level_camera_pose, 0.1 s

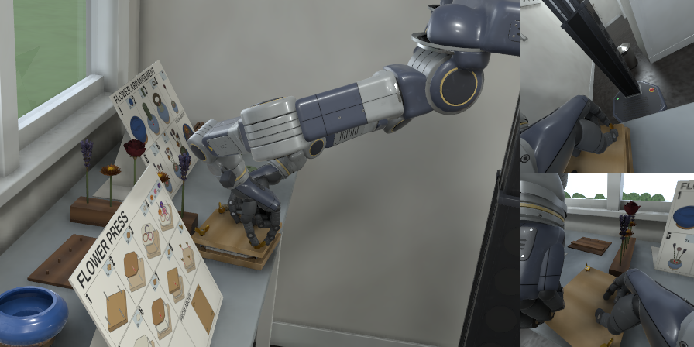R 25 674 1413, -8 82 -57, -99 -2 11, 10, tips 20 28 123, 17 62 123, 7 44 73, -10 41 65, -21 39 58. L 56 665 1307, 1 100 0, -99 0 -14, 0, tips 22 -38 123, 15 -64 126, 7 -43 73, -10 -41 64, -21 -40 58. Base. Camera 730, 3 37 93, 100 -9 0
R506668603492582443401498511010t500500500i500500500m500500500r500500500l500500500 L514666577501600500401500486000t500500500i500500500m500500500r500500500l500500500 B500500500

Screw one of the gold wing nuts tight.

R507672604494583444401500511021t495494501i498509502r500500499l500500499 L514667577500600500401500488002t493503501i501504499m500500499
